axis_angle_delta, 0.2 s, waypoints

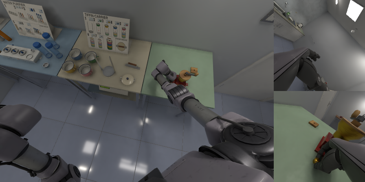R 446 -531 15, 8 -5 -100, -67 -75 -2, 2, tips 16 35 125, 22 61 124, 5 43 75, -11 40 66, -27 37 60. L 587 379 592, 97 21 9, 20 -98 9, 96, tips 15 12 123, 26 -105 124, 5 -106 125, -16 -106 122, -40 -102 103. Base. Camera 207 -30 893, 31 -19 -93, -54 -84 0

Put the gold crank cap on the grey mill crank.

right position: 0.0 0.0 -0.1; gripper: 0.0; thumb: 0.3 1.6 -0.5; index: -0.1 -1.1 -0.4; middle: 0.0 0.0 0.0; ring: 0.0 0.0 0.0; little: 0.0 0.0 0.0
left position: 0.0 0.0 0.0; thumb: 0.0 0.0 0.0
base: 0.0 0.0 0.0
